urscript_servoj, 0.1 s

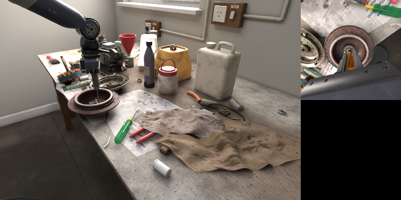R joints -1 50 73 0 57 -155, 587 10 123, 0 0 -100, -40 -91 0, 19. Torso joints 505. Base. Camera 356 -702 461, 50 71 -49, 82 -57 0
servoj([-0.0193, 0.8793, 1.2683, -0.0006, 0.9936, -2.7061])
rq_move(211)
set_torso([0.505])
set_base([0.000, 0.000, 0.0000])

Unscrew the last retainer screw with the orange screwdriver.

servoj([-0.0207, 0.8844, 1.2711, -0.0015, 0.9856, -2.9089])
rq_move(254)
set_base([0.000, 0.000, 0.0004])
